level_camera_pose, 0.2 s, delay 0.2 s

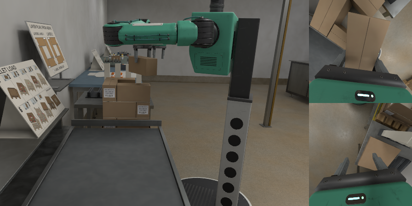R 38 155 2016, -2 100 1, -80 -1 -60, 75. L -69 142 1542, 1 100 1, 81 -1 59, 80. Base. Camera 1267, 1 26 97, 100 -4 0
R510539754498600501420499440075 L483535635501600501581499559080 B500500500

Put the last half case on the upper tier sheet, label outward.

L484532660500600501599499517066
